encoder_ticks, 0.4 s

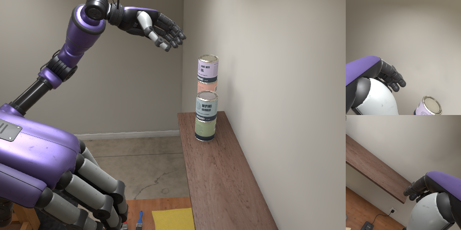R joints 143 38 -89 86 -78 102 -131, 640 -289 282, 0 0 -100, 100 0 0, 168, tips 26 -19 216, 37 182 218, 7 183 219, -22 184 213, -49 181 180. L joints 123 48 -72 80 62 -87 104, 902 510 355, 71 -41 -57, -50 -87 0, 118, tips 26 -10 218, 37 -154 219, 7 -154 220, -22 -154 213, -48 -158 190. Torso joints 770. Camera 824 -609 684, 6 85 -53, 100 -7 0
3680,2480,1040,3027,1157,3207,562,168,26,-19,216,37,182,218,7,183,219,-22,184,213,-49,181,180,3445,2598,1231,2958,2749,1054,3231,118,26,-10,218,37,-154,219,7,-154,220,-22,-154,213,-48,-158,190,770

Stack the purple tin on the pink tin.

done
